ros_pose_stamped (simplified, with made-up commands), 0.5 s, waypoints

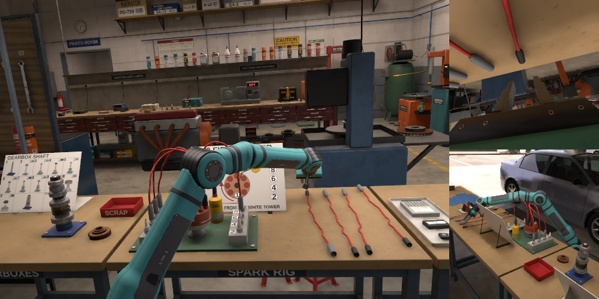R 1031 -414 67, 73 17 -66, -23 97 0, 38. Base. Camera -538 -661 598, 90 38 -22, 37 -92 -7
pose: {position: {x: 1.0307, y: -0.4142, z: 0.0668}, orientation: {x: -0.104, y: 0.905, z: 0.047, w: 0.410}}
gripper: {position: 0.0382}
base: {forward: 0.0000, left: 0.0000, turn_left: 0.000}

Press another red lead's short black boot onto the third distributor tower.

pose: {position: {x: 1.0324, y: -0.4128, z: 0.0535}, orientation: {x: -0.102, y: 0.905, z: 0.045, w: 0.411}}
base: {forward: -0.0001, left: -0.0001, turn_left: 0.000}
